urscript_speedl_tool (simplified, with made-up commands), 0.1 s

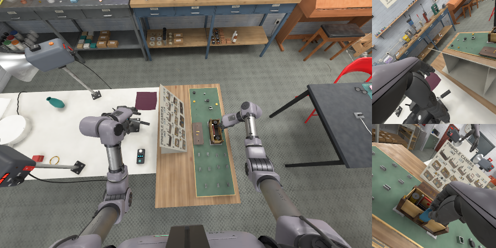R 260 808 287, -7 100 -2, -99 -7 -10, 0, tips 15 40 124, 21 54 126, 5 54 125, -12 43 56, -28 40 51. L -285 620 251, 0 100 0, -29 0 -96, 96, tips 15 12 123, 26 -105 124, 5 -106 125, -16 -106 122, -40 -102 103. Base. Head -3 69. Camera 939, 0 93 36, 100 0 0

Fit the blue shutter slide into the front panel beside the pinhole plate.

right: speedl(in_tool([0.003, -0.006, 0.026, 0.00, 0.00, 0.00]), a=5)
right: rq_move(255)
right: set_thumb([0.000, 0.000, 0.000])
right: set_index([0.000, 0.000, 0.000])
right: set_middle([0.000, 0.000, 0.000])
right: set_ring([0.000, 0.000, 0.000])
right: set_little([0.000, 0.000, 0.000])
left: speedl(in_tool([0.000, 0.000, 0.000, 0.00, 0.00, 0.00]), a=5)
left: rq_move(0)
left: set_thumb([0.000, 0.000, 0.000])
left: set_index([0.000, 0.000, 0.000])
left: set_middle([0.000, 0.000, 0.000])
left: set_ring([0.000, 0.000, 0.000])
left: set_little([0.000, 0.000, 0.000])
set_base([0.000, 0.000, 0.00])
set_head([0.00, 0.00])
